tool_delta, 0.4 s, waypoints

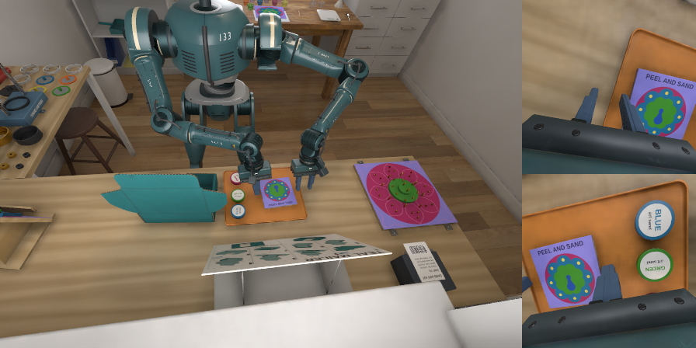R 30 741 466, 12 97 -22, -98 8 -20, 0. L 211 742 495, 4 97 -25, -98 -1 -19, 37. Base. Camera 774, 5 80 59, 100 -6 0

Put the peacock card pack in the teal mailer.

R496501517 L495499517500500500500 B500500500
